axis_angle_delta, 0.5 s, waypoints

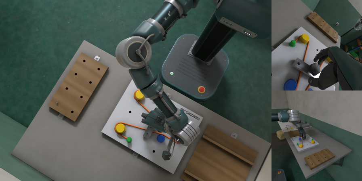R 530 -70 71, 0 0 -100, 0 -100 0, 45, tips 15 16 125, 24 77 126, 6 77 125, -10 40 64, -21 39 59. Base. Camera 622 -97 1184, -16 -9 -98, -50 87 0

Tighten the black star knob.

position: -0.1 0.0 0.2; rotation: 0.00 0.00 1.00 62.8; gripper: 4.5; thumb: 0.0 0.0 0.0; index: 0.0 0.1 0.0; middle: 0.0 0.0 0.0; ring: 0.0 0.0 0.2; little: 0.0 0.0 0.0
base: 0.0 -0.1 0.0
